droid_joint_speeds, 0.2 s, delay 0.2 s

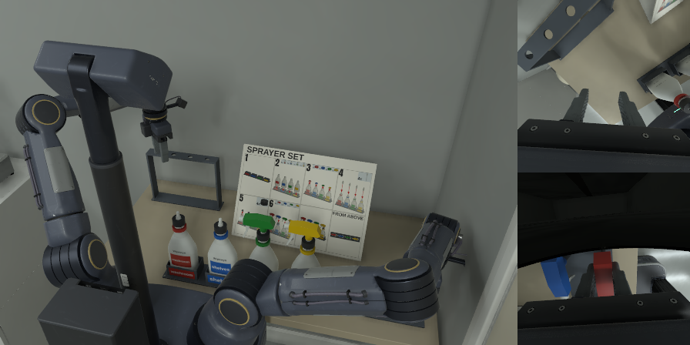R joints -79 -46 -105 89 -64 73 72, 301 -598 950, 0 0 -100, -100 1 0, 23. L joints 12 31 37 78 -37 86 -15, 507 184 1137, 0 0 -100, -69 -72 0, 46. Torso joints 572. Base. Camera -577 -392 1891, 80 20 -57, 24 -97 -1

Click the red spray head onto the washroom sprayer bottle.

[0.42, 0.42, 0.49, 0.67, 0.29, -0.07, 0.37, 1.00, 0.00, 0.00, 0.00, 0.00, 0.00, 0.00, 0.00, 0.58, 0.001, 0.000, 0.000, 0.00]
